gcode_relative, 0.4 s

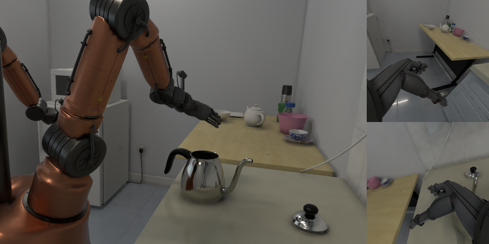R 427 -427 229, 90 -6 -43, -18 -95 -25, 81, tips 13 -10 103, 18 89 104, 3 90 105, -11 90 102. L 492 53 96, -5 -85 -53, -99 -2 12, 81, tips 13 10 103, 18 -89 104, 3 -89 105, -11 -90 102. Camera -574 -560 419, 96 20 -21, 22 -97 5

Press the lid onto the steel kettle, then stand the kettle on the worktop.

T2 G91 G1 X0.0 Y0.0 Z0.0 A0.0 B0.0 C0.0 S32.8
T2 M100 (thumb) 37.1 -90.3 -38.5
T2 M100 (index) 4.1 -27.3 -19.5
T2 M100 (middle) -0.1 -33.8 -14.0
T2 M100 (ring) -3.1 -25.5 -15.0
